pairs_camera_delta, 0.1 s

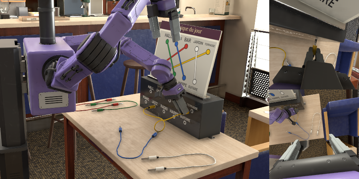R 104 -179 1131, 19 90 39, 56 23 -79, 94. L 213 93 1475, 48 85 21, 51 -7 -86, 12. Base. Camera 644, 3 -95 -30

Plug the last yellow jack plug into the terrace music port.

R: position x=+0 y=+0 z=+0 | L: position x=+6 y=-1 z=+5 rotation rx=+0.0 ry=-0.1 rz=+0.0 grip=-12 | base forward=+0 left=+0 turn_left=+0.0
